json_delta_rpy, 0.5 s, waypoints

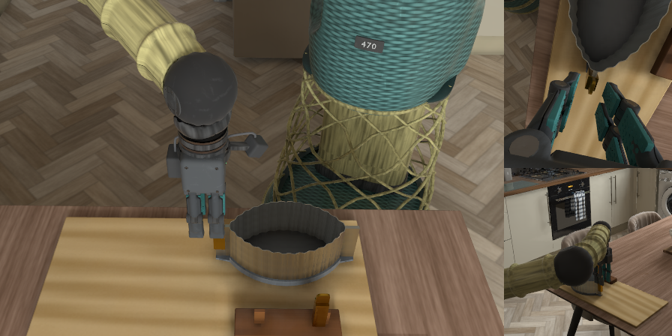R 745 -109 107, -1 -1 -100, 93 38 -1, 34. Camera 1210 147 710, -67 -27 -69, -39 92 2

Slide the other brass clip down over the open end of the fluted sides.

{"arm": {"position": {"x": 1.3, "y": 5.2, "z": 14.0}, "rotation": {"roll": 0.3, "pitch": -0.2, "yaw": 0.1}, "grip": 0.35}}
